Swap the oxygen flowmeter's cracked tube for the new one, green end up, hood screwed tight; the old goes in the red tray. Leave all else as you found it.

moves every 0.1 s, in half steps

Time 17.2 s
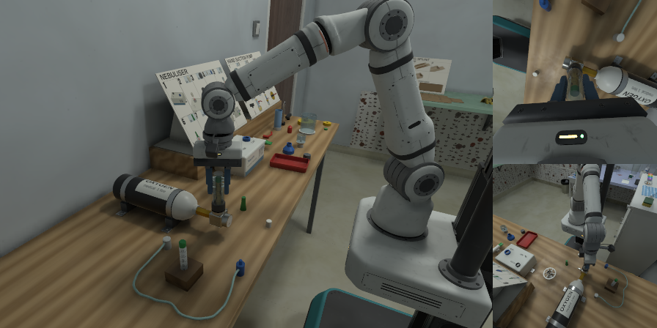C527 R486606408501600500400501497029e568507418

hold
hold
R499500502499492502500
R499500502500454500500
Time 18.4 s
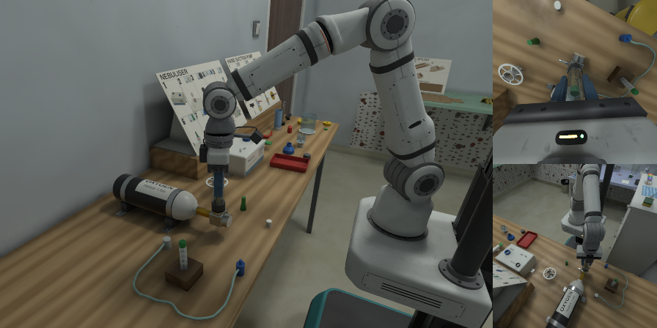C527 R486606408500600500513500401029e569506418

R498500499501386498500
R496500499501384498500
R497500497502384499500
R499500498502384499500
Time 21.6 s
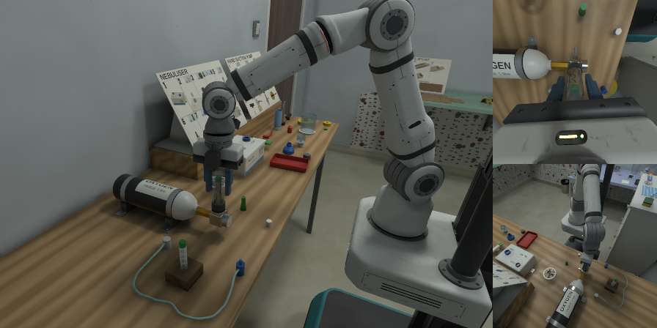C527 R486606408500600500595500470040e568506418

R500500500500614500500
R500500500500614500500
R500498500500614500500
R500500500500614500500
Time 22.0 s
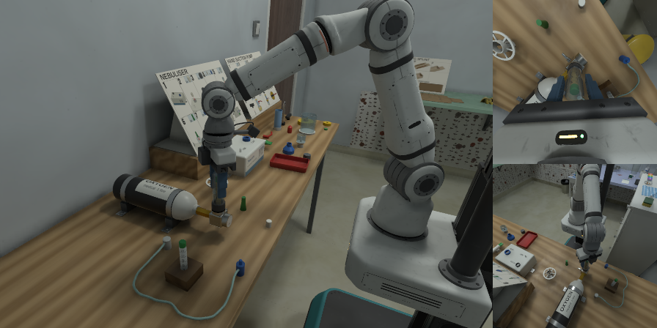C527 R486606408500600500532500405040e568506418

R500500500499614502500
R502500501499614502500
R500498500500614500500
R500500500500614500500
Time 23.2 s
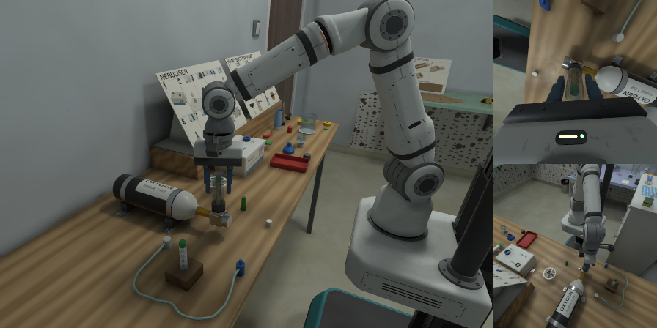C527 R486606408500600500400500497040e568506418

hold
R500500500
hold
R500500500500492500500
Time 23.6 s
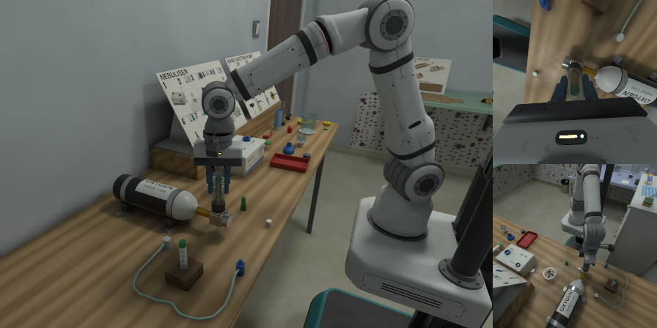C527 R486606408500600500400500496029e568506418

R500500500500454500500
R500500500500412500500
R500500500500390500500
R498500499500386500500
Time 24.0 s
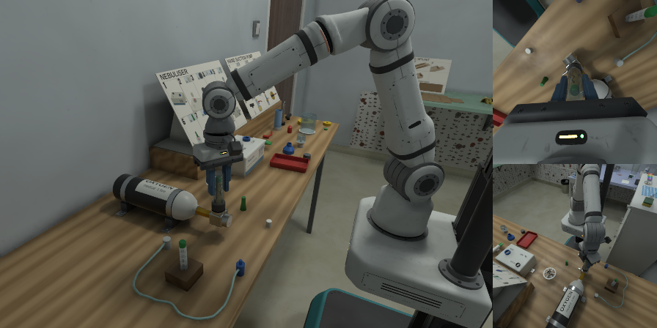C527 R486606408500600500421500438029e569506418

R498500499501384498500
R498500499501384498500
R498500499501386498500
R498500499501386498500
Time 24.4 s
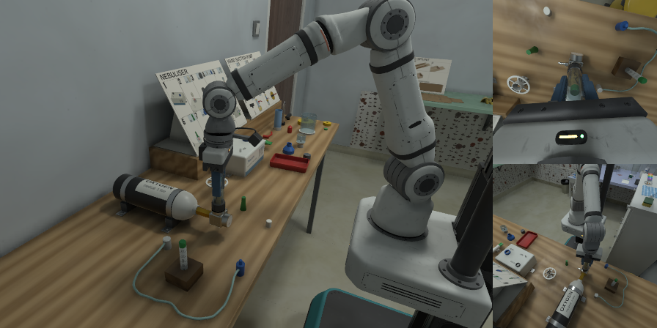C527 R486606408500600500493500400029e569506418

R498500499501386498500
R498500499502386499500
R498500499502386499500
R498500499502384499500
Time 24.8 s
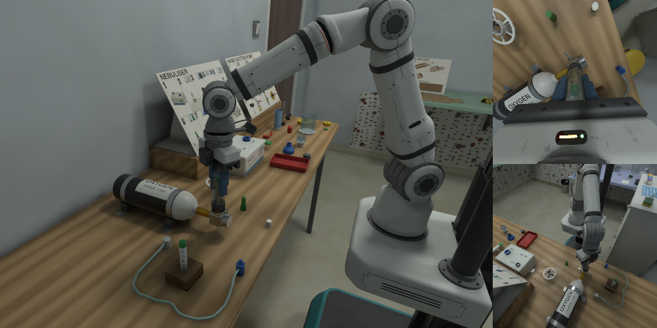C527 R486606408500600499569500428029e569506418

R499500498502384499500
R499500498502386499500
R499500498502386499500
R499500498502386499500
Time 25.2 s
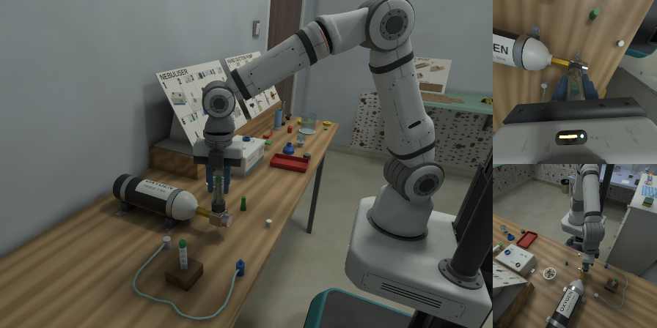C527 R486606408500600499600500503029e568506418

R499500498502384501500
R501500498502384501500
R501498498502386501500
R501496498502388501500
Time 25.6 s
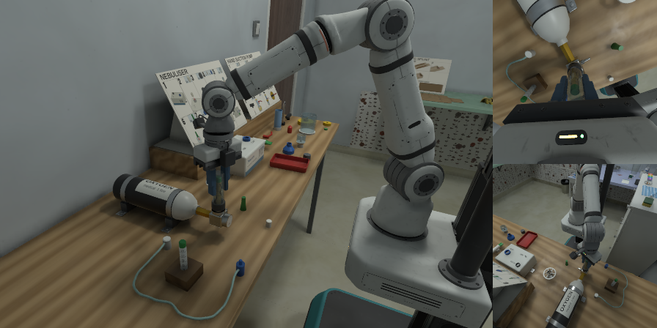C527 R486606408500600500565500576029e569506418

R501496498502388501500
R500496500500394500500
R500496500500432500500
hold
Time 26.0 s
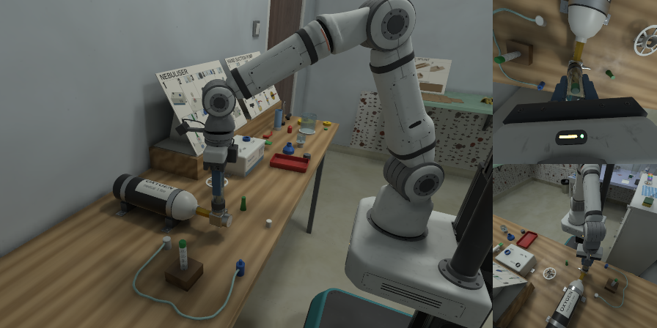C527 R486605408500600500511500599029e569506418

R500500500500496500500
hold
hold
R500482500
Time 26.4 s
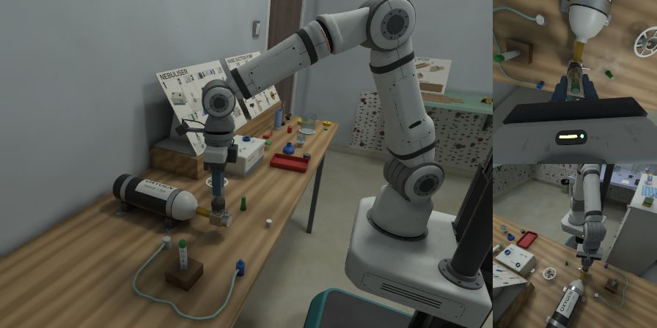C527 R486605408500600500510500599029e569506418

R500462500
R502436501
R502420501
R500404500
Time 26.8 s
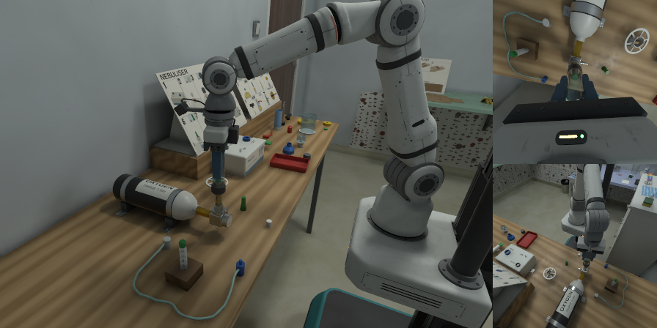C527 R486591408499600500510500599029e573504419

R501400504501504498500
R503412526501514498500
R507436554500526500500
R509470582500532500500
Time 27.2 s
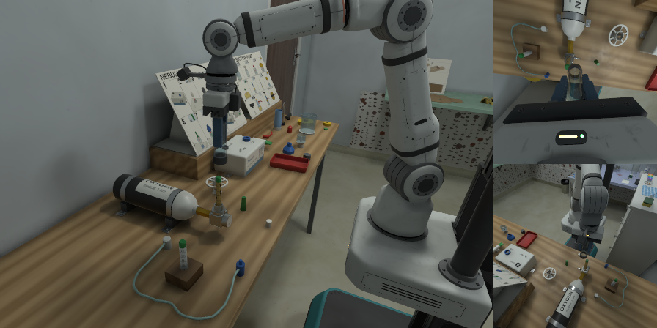C527 R487574415500600500523500597029e578502421

R511500599500534500500
R511530599500534500500
R510550588500534500500
R507574560502534501500
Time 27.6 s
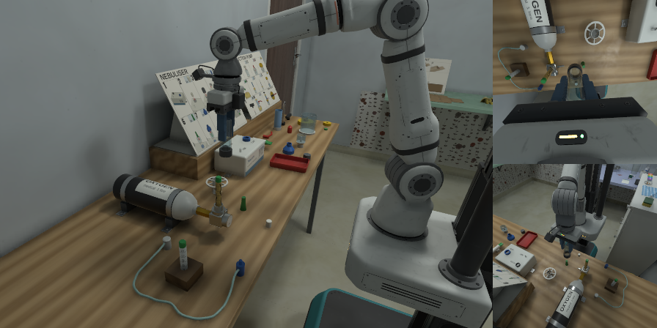C527 R488580433500600499543501590029e579502426

R502594536502534501500
R500606515502534501500
R501606504500534500500
R501600498500534500500
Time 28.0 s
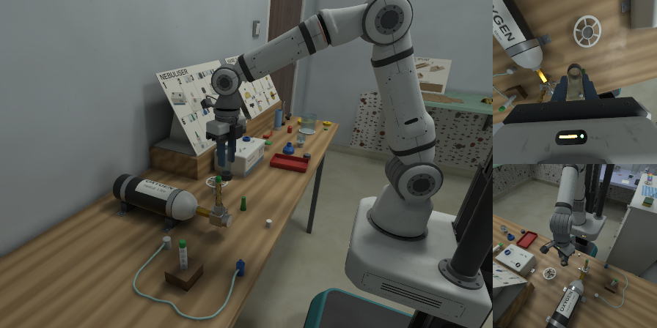C527 R489603438500600500567500574029e573504428

R501590498500534500500
R500570500500532500500
R500546500500530500500
R500522500499520502500
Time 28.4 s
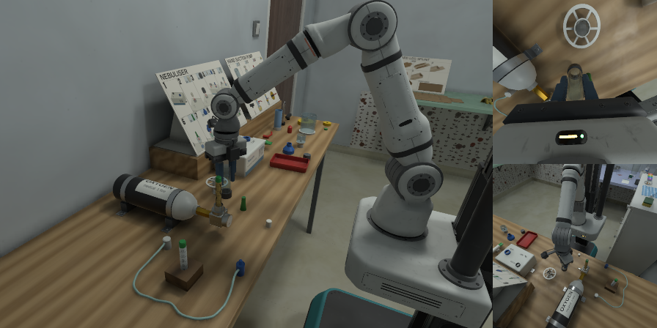C527 R489617438500600500582500557029e566508429

hold
hold
hold
R500514500
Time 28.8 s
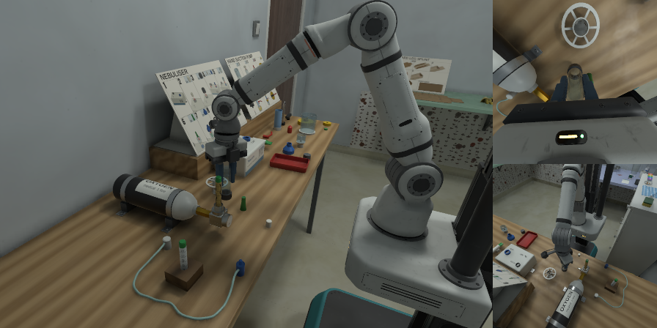C527 R489617438500600500583500556029e566508429

R500530500
R500538500
R500536500
R501528498
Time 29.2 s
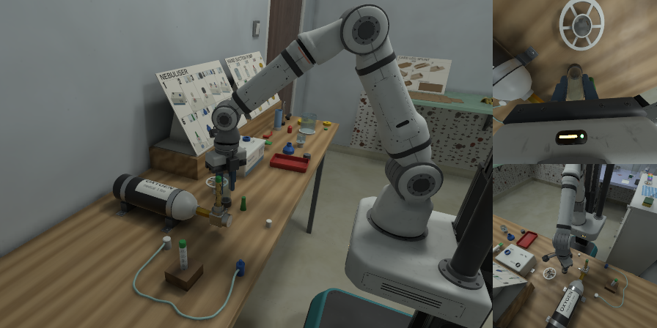C527 R489625438500600500583500556029e563510430

R500520500
hold
hold
hold
R500502500502500499517
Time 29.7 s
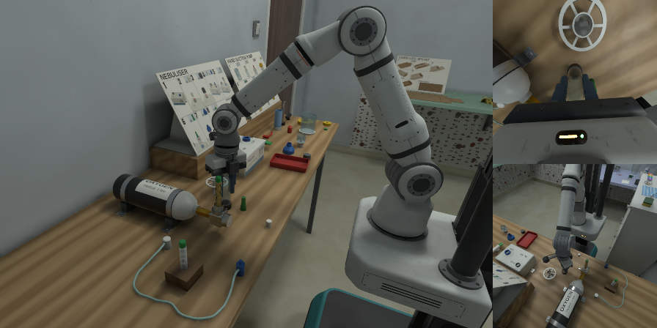C527 R489626438500600499583501556029e561510430

hold
hold
R502502501
hold
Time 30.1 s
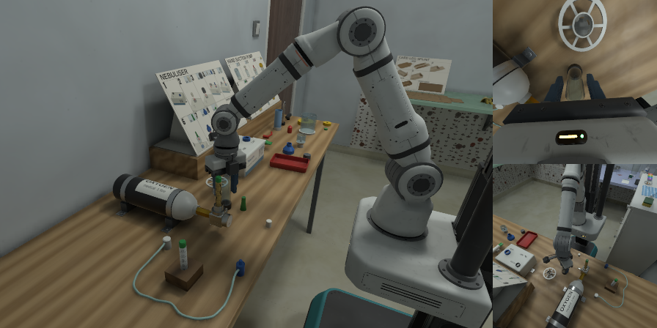C527 R489627438500600500583499556046e561511429

hold
hold
hold
R500478500
R500454500
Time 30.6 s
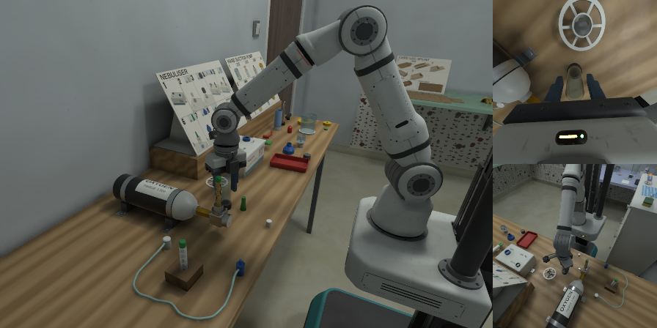C527 R489625438500600500583499556046e562510429

R500426500
R500408500503502503500
R498400501519506512500
R494404498537512523494
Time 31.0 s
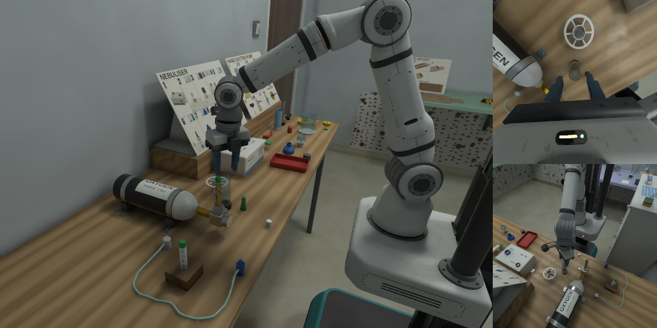C527 R488605438494599510584500554046e572505427

R491412481548516529500
R490424462552516530500
R490446441554516528500
R490466426555516526500
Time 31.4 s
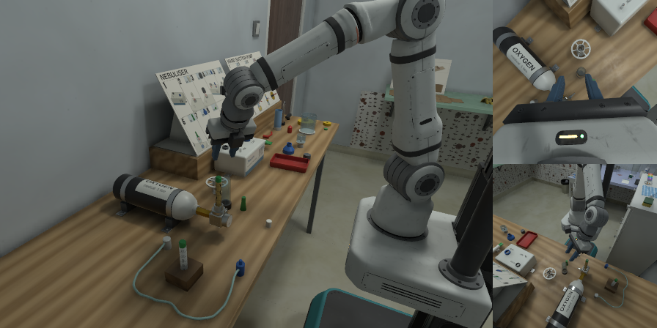C527 R487591429478586547590499543040e582501419

R489480418555516526500
R491484416555516524500
R493492423556516523500
R495500438556516521500
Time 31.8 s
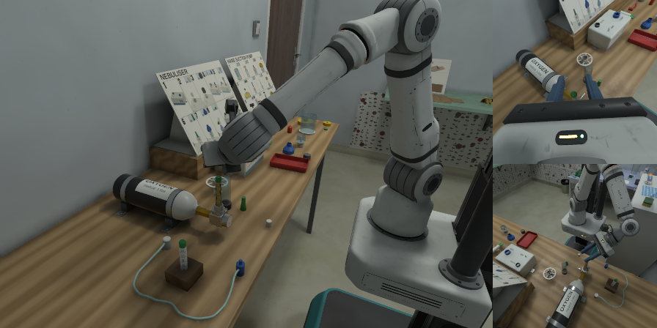C527 R485588412473556578594500533040e573506404

R498510464559516519500
R502514486556516516500
R502512499535510510500
R501504502513504504500
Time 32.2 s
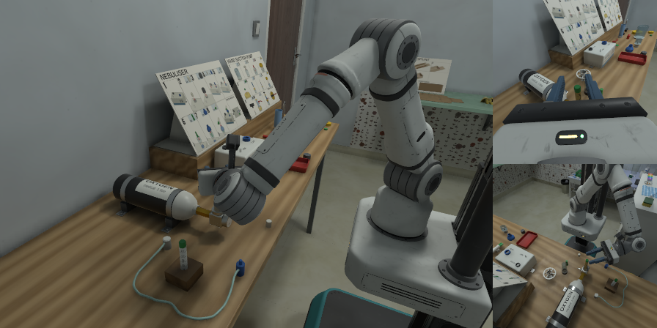C527 R485590409476526593597501525040e561516392

hold
hold
hold
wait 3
R499502502
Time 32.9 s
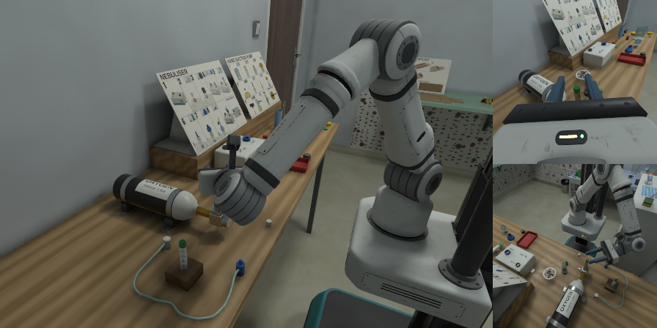C527 R485590409476526594597500525040e561516392

hold
hold
hold
R501514502501502498500
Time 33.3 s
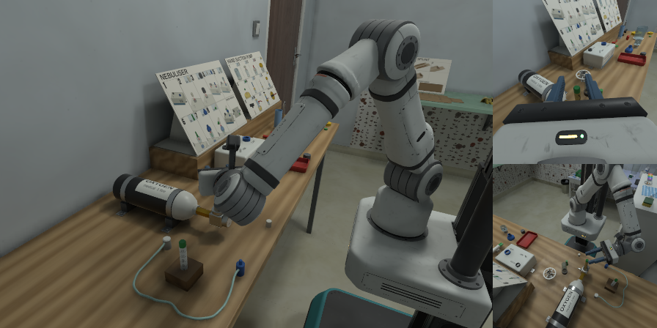C527 R485590409476526594597500525040e561517392

R503530505
R501542504500500500500
R501546502500500500490
R500540500500500500500
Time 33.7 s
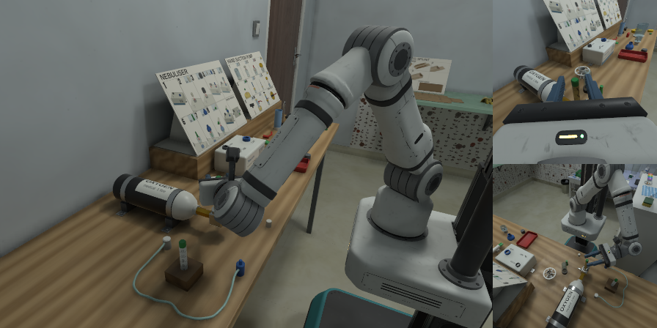C527 R486598410477526594597500524040e557520390

R500530500
hold
R502504501
R500500500
